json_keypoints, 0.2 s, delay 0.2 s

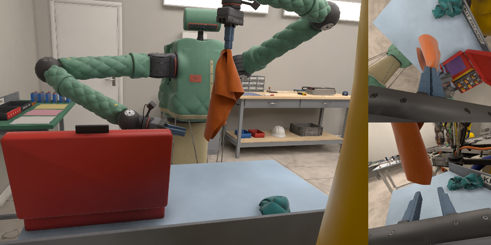R 629 -219 232, 29 95 -15, 96 -29 0, 34. L 666 -72 557, -1 0 -100, 62 -78 0, 2. Base. Camera 1623 -450 504, -95 23 -22, 22 97 4
{"right": {"points": [594.3, -332.1, 249.7, 603.4, -210.8, 231.8, 655.0, -226.6, 231.8]}, "left": {"points": [667.1, -71.5, 676.8, 673.3, -80.4, 556.8, 659.6, -63.2, 556.8]}, "base": [0.0, 0.0, 0.000]}

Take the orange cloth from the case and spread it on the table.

{"right": {"points": [598.2, -330.9, 245.8, 605.5, -209.1, 229.9, 657.3, -224.2, 229.7]}, "left": {"points": [666.5, -71.3, 676.9, 673.4, -82.1, 557.0, 660.1, -60.4, 556.9]}}
